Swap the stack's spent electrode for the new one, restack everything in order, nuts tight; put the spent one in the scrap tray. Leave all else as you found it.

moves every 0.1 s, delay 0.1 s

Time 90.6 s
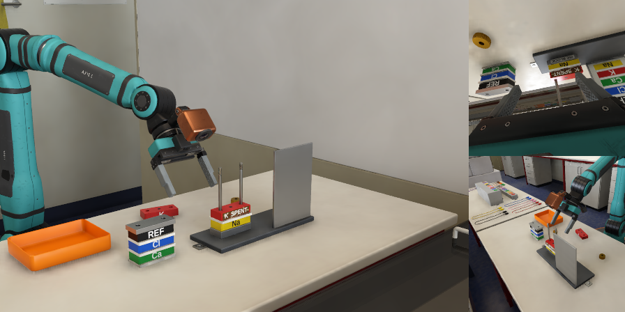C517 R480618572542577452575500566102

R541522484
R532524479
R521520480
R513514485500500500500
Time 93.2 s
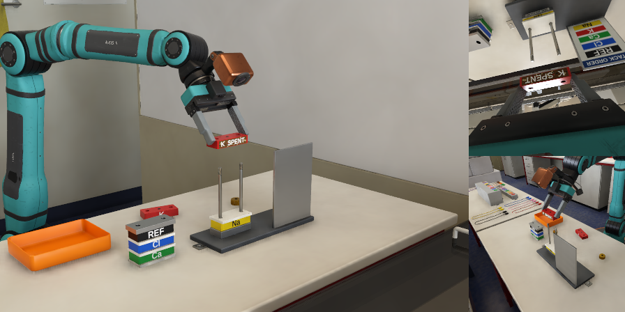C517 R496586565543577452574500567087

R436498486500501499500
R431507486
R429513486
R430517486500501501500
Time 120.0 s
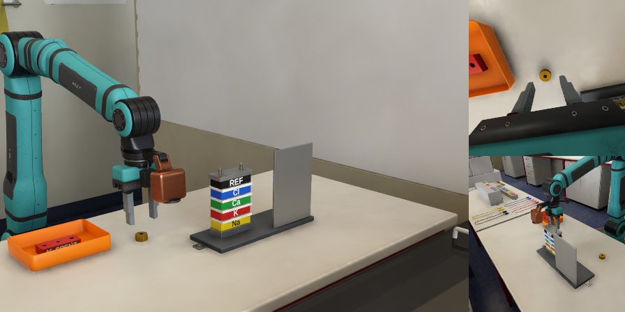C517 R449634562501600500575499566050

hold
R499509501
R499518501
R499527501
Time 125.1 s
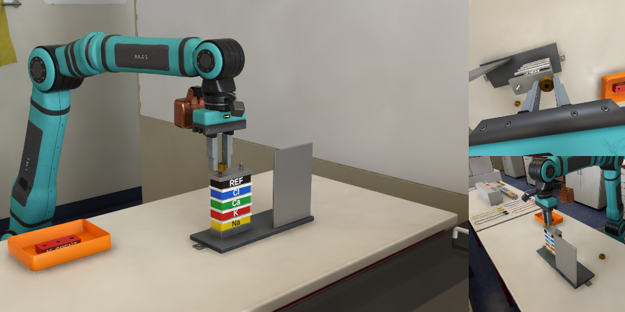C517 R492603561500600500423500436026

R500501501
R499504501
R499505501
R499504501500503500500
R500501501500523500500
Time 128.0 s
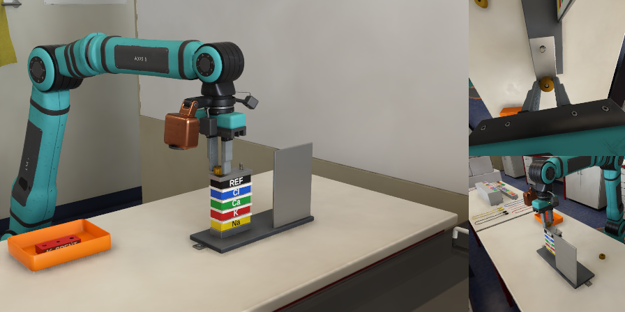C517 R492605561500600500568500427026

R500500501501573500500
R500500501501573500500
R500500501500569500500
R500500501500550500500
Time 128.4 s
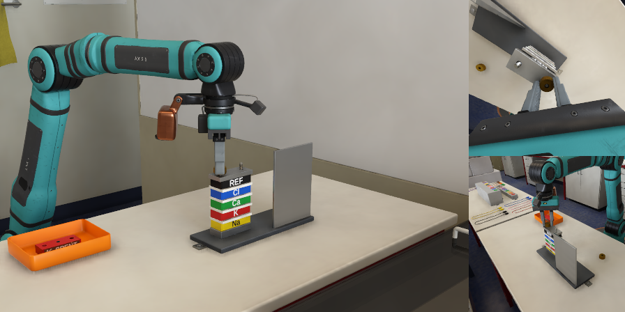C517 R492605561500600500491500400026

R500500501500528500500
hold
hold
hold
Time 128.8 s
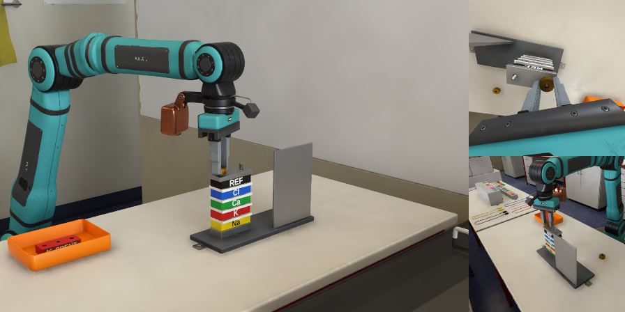C517 R492605561500600500458500409026

hold
R500500501500477500510
R500500501500453500500
R500500501500434500500
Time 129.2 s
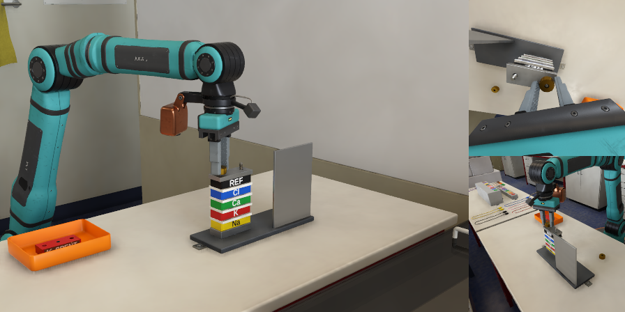C517 R492605561500600500468500405036

R499498501500428500500
R499498501500427500500
R499498501500427500500
R499499501500427500500
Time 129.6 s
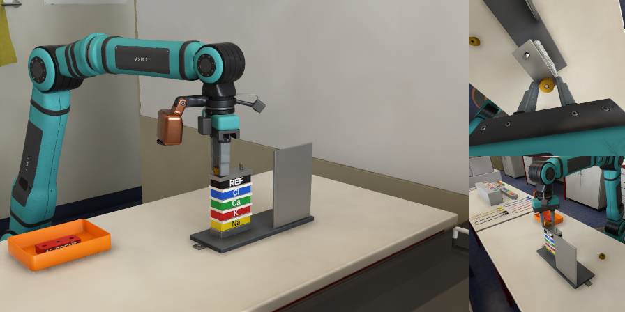C517 R493605561500600500547500412036

R499498501500427499500
R499498501500427499500
R500498501500427499500
R500499501499427500500
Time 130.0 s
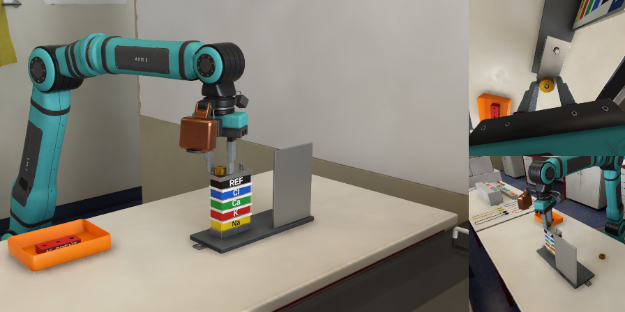C517 R492605561500600501597500475036

R500499501499427500500
R499499501500427499500
R499498501500427499500
R499499501500427499500
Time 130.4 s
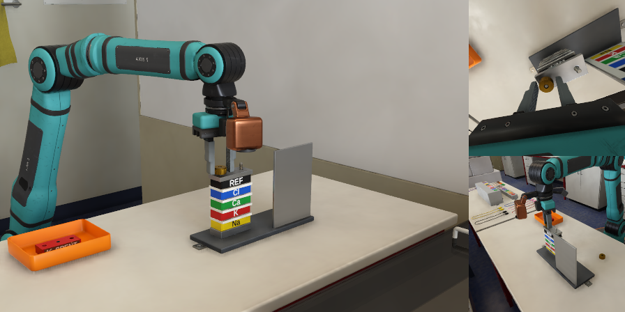C517 R493605561500600500583500555036

R499499501500427500500
R499499501500427500500
R499498501500427500500
R499498501500427499500
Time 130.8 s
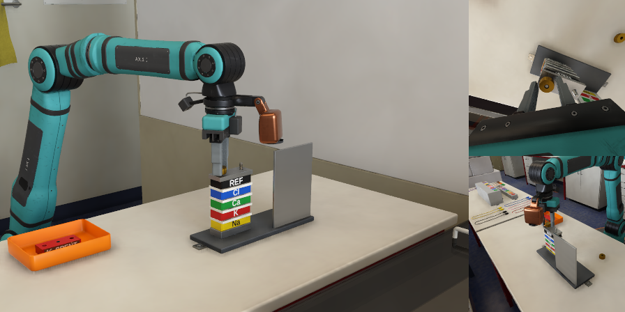C517 R493605561500600500515500599036

R499498501500427500500
R500499501500427500500
R500499501500427500500
R500499501500427500500
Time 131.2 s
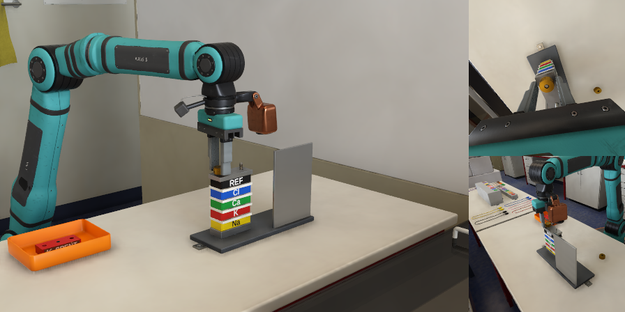C517 R493605561500600500437500577036

R499499501500427500500
R499499501500427500500
R499499501500427500500
R499498501500427500500
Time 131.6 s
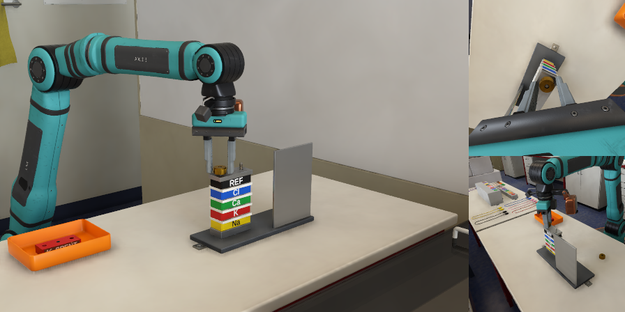C517 R493605561500600500400500505036

R499498501500435500464
R500498501500473500500
R500499501500518501500
R500499501500554501500
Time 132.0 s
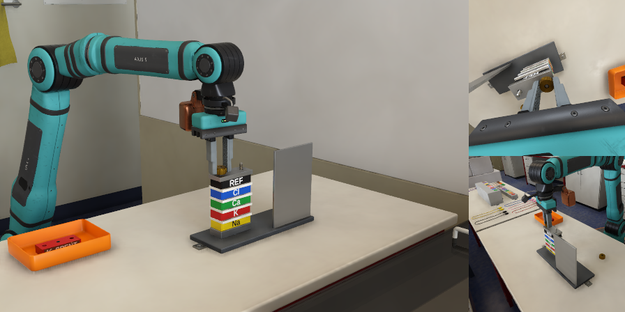C517 R492605561501600500414501448025

R500499501500569500500
R500499501500573500500
R500499501500573500500
R500499501500573500500
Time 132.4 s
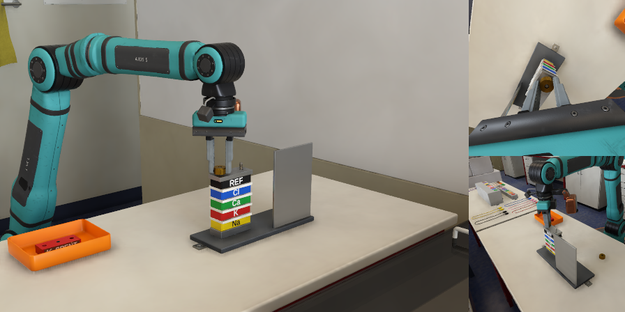C517 R492605561500600500402500520025

R500499501500573500500
R499499501500573500500
R499499501500573500500
R499499501500574500500
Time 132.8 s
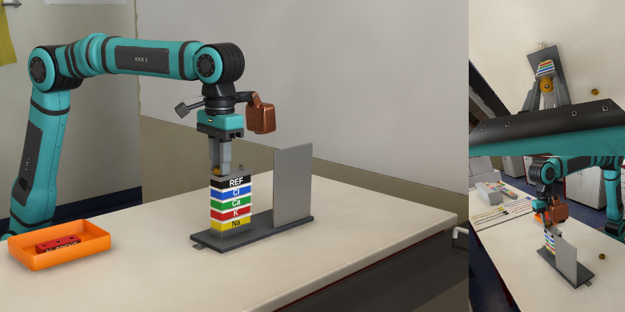C517 R493605561500600500449500586025

R499499501500574500500
R499499501500573500500
R499499501500573500500
R499499501500573500500
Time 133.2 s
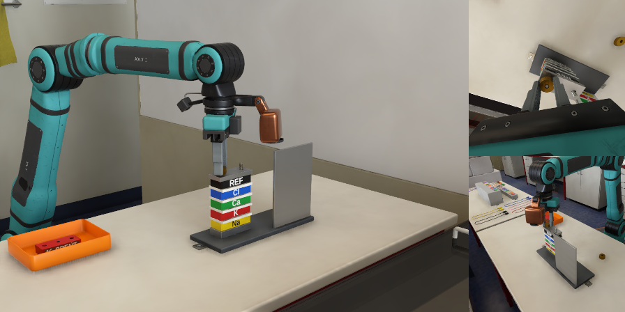C517 R493605561500600500531500595025

R499499501500573500500
R499499501500573500500
R500499501501573500500
R500499501501573500500
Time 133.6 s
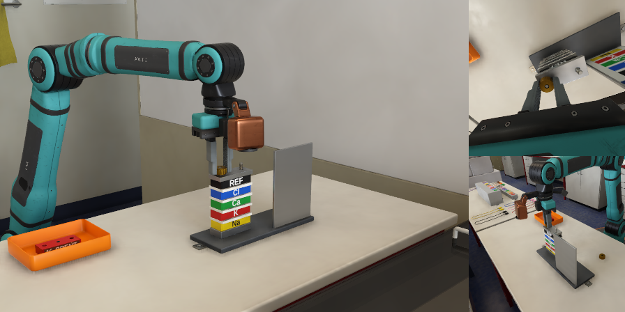C517 R492605561500600500591500541025

R500499501501573500500
R500499501500573500500
R500499501500573500500
R500499501500573500500
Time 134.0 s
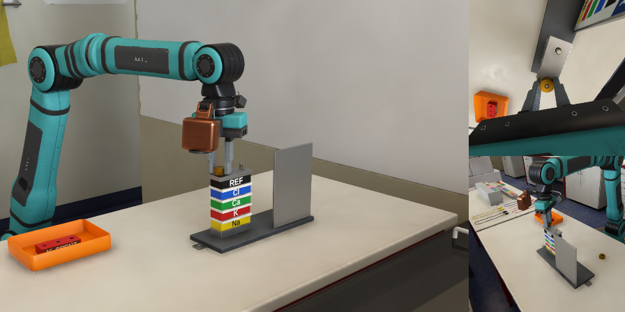C517 R492605561500600500592500460025

R500499501500573500500
R500499501500573500500
R500499501500573500500
R500499501500573500500
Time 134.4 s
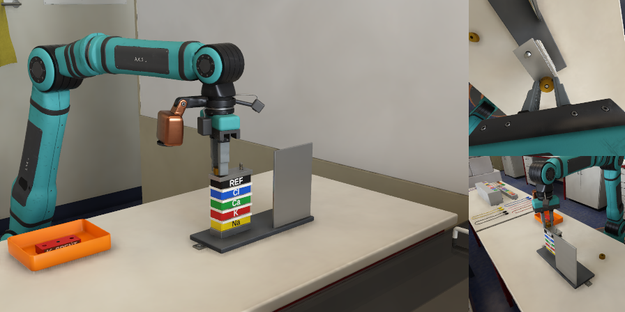C517 R492605561500600500532500405025

R500499501500570500500
R500499501500550500500
hold
R500499501500509500500
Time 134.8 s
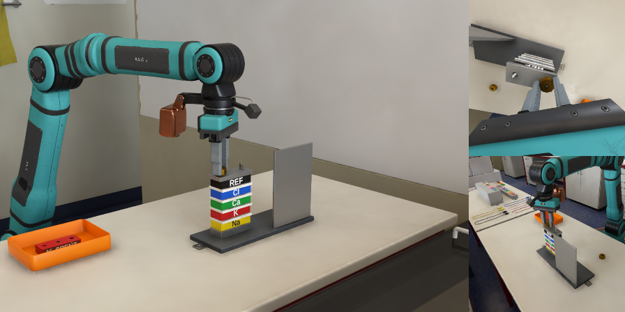C517 R492605561500600500462500408025

hold
hold
hold
R500499501500477500511
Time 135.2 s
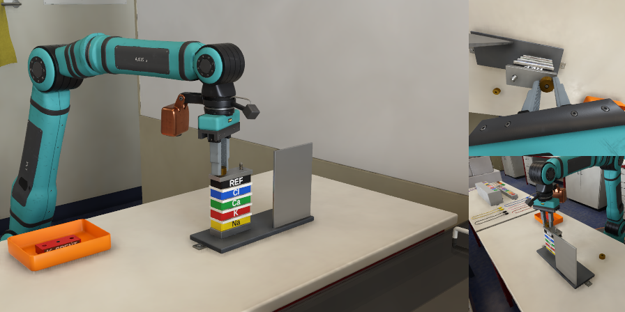C517 R492605561500600500458500409025

R500499501500453500500
R499498501500434500500
R499498501500428500500
R499498501500427500500
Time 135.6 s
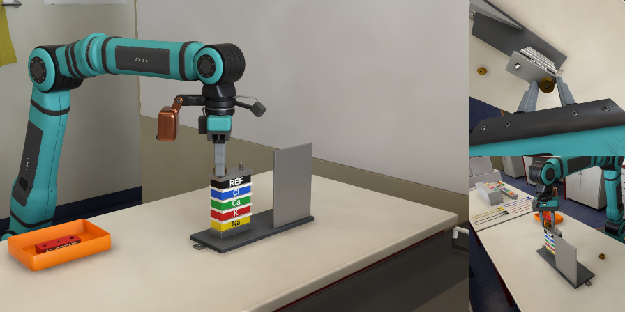C517 R493605561500600500507500400036

R500499501500427500500
R499499501500427500500
R499499501500427499500
R499499501500427499500
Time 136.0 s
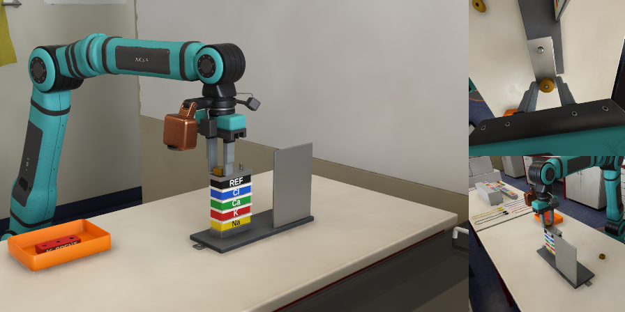C517 R493605561500600500578501438036

R499498501500427499500
R499498501499427500500
R499498501499427500500
R500499501500427499500
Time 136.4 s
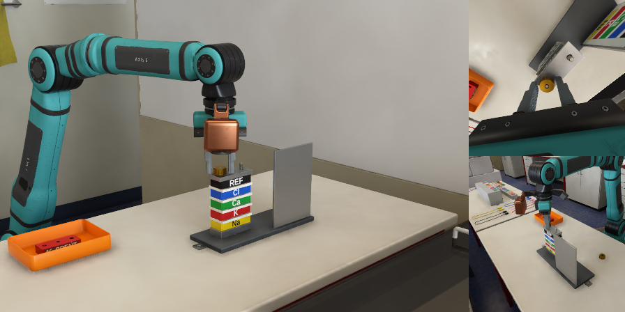C517 R492605561500600500599500517036

R500499501500427499500
R500499501500427499500
R499499501500427500500
R499498501500427500500
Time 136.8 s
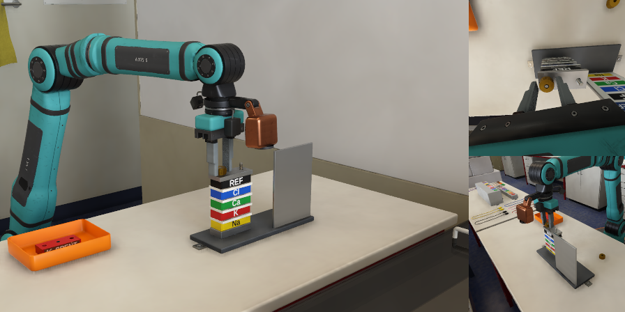C517 R493605561500600500554500584036

R499499501500427500500
R499498501500427500500
R499499501500427500500
R499498501500427500500
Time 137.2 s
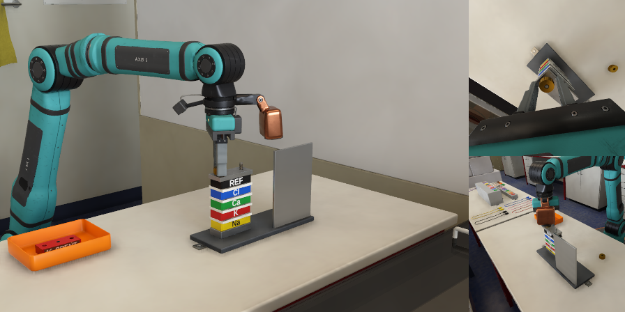C517 R492605561500600500474500596036

R500499501500427500500
R500498501501427500500
R500499501501427500500
R499499501500427500500
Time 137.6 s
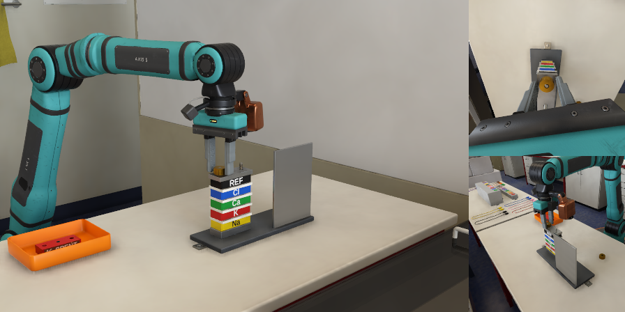C517 R493605561500600500411500545036

R499499501500427500500
R499498501500427500500
R499498501500435500464
R500499501500473500500
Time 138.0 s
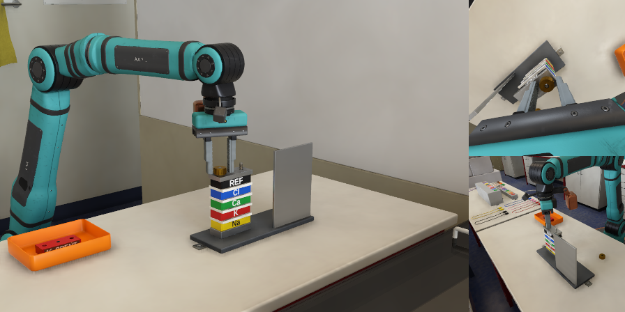C517 R492605561500600500407500464036

R499499501500518500500
R500499501500554500500
R500499501500569500500
R500499501500573500500
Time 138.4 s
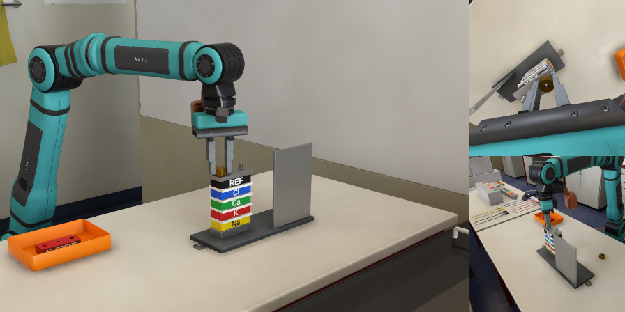C517 R492605561500600500402500479025

R499499501500573500500
R499499501500573500500
R499499501500573500500
R499499501500573500500
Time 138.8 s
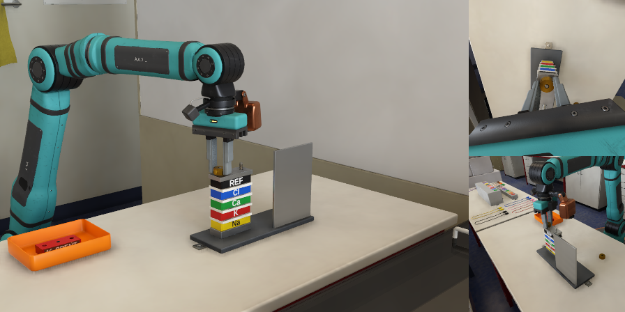C517 R492605561500600500419500559025

R499499501500573500500
R499499501500573500500
R499499501501573500500
R499499501501573500500
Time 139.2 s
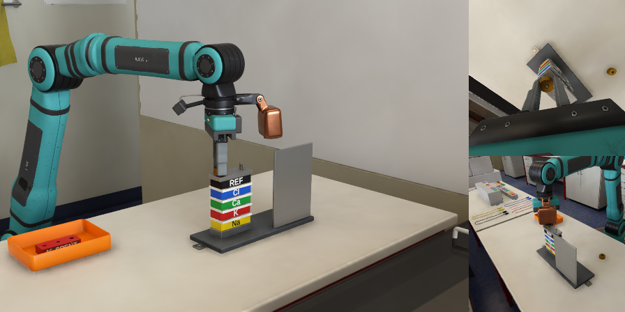C517 R492605561500600500489500599025

R499499501501573500500
R499499501500573500500
R499499501500573500500
R499499501500573500500
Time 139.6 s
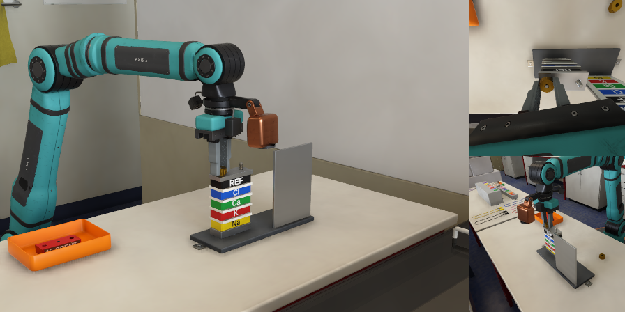C517 R492605561500600500566500575025

R499499501500573500500
R499499501500574500500
R499499501500574500500
R500499501500573500500
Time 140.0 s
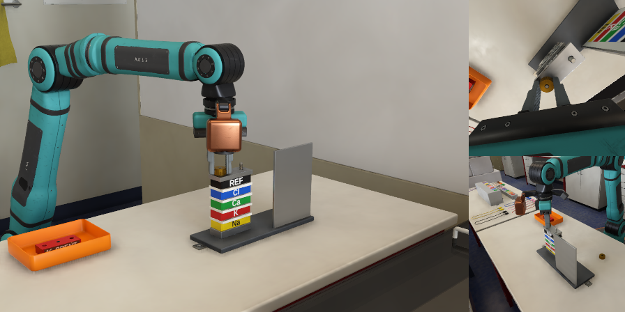C517 R492605561500600500600500501025

R500499501500573500500
R500499501500573500500
R500499501500573500500
R500499501500573500500
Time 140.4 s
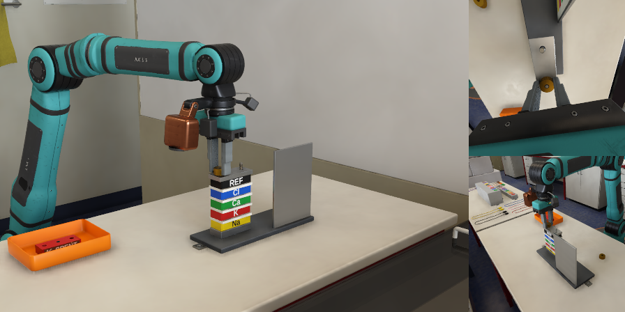C517 R492605561500600500567500426025

R500499501500573500500
R500499501500573500500
R500499501500569500500
R500499501500550500500
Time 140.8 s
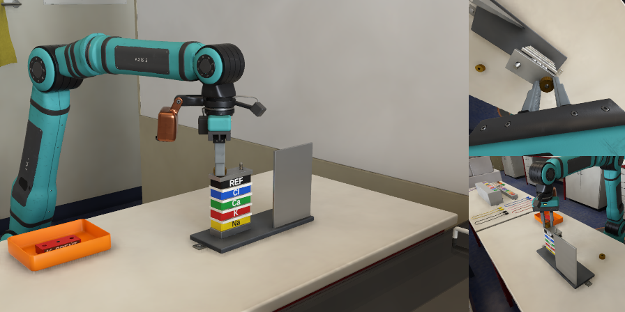C517 R492605561500600500491500400025

hold
R500499501500510500500
hold
hold
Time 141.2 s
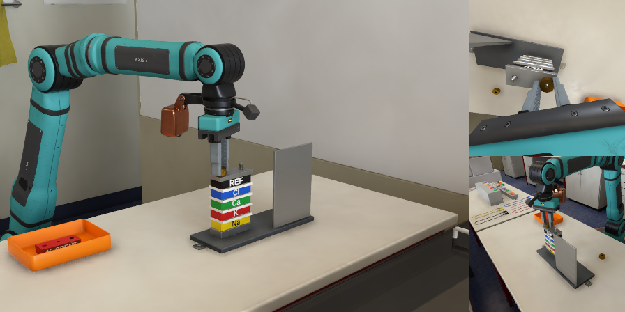C517 R492605561500600500458500409025

hold
R500499501500476500511
R500499501500453500500
R499499501500434500500
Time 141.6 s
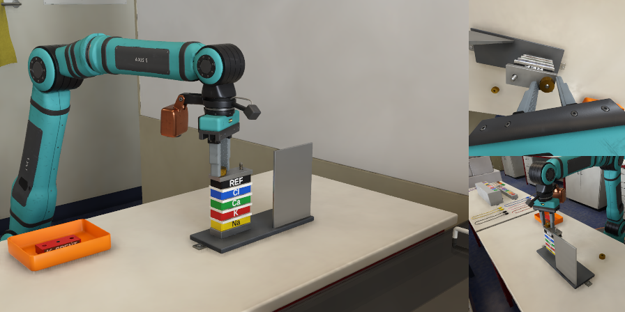C517 R493606561500600500468500405036

R499498501500428500500
R499498501500427500500
R499498501500427500500
R499499501500427499500
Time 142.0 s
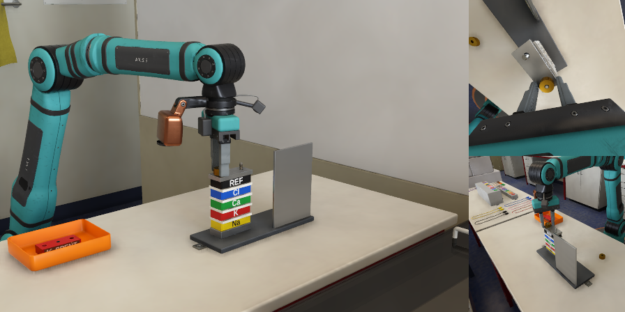C517 R493605561500600500546500411036

R499499501500427499500
R499499501500427499500
R499498501499427500500
R499498501499427500500
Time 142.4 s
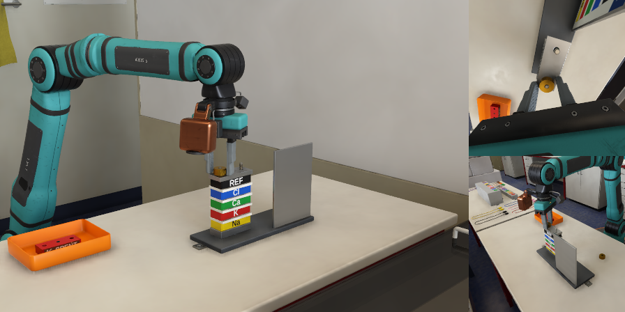C517 R492605561500600501597500475036

R500498501499427499500
R500499501500427499500
R499499501500427499500
R499499501500427500500
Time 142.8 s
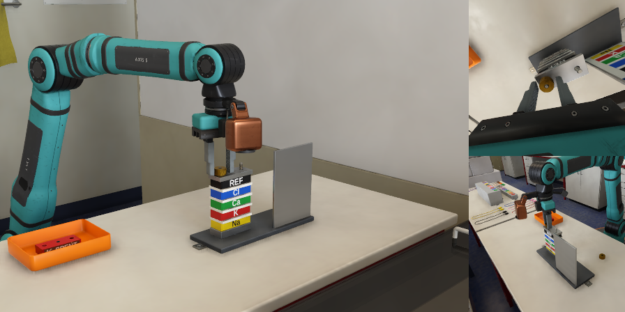C517 R493605561500600500584500555036

R499499501500427500500
R499499501500427500500
R500499501500427500500
R499498501500427500500
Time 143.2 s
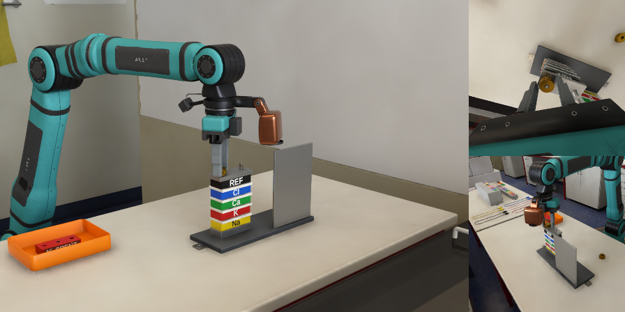C517 R492606561500600500515500599036

R499498501500427500500
R499498501500427500500
R499499501501427500500
R500499501501427500500
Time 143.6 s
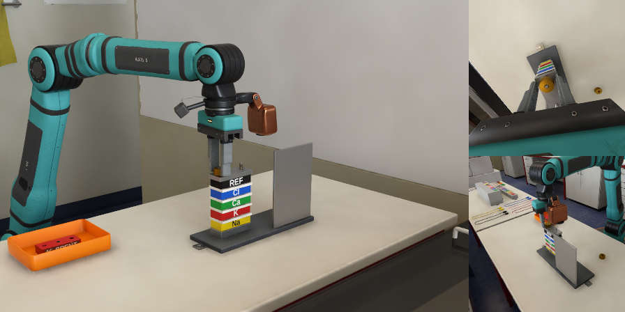C517 R492605561500600500437500578036

R500499501500427500500
R500499501500427500500
R499498501500427500500
R499498501500427500500
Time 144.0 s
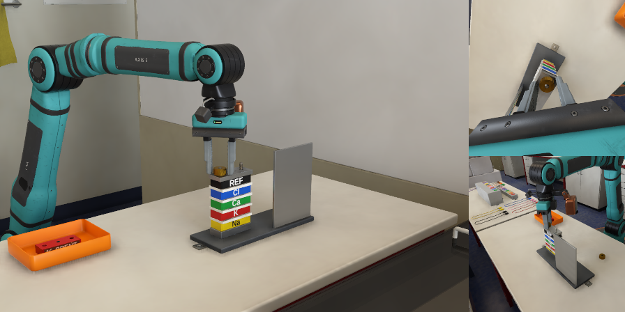C517 R492605561500600500400500505036

R499499501500434500464
R499499501500473500500
R500499501500518500500
R500499501500554500500
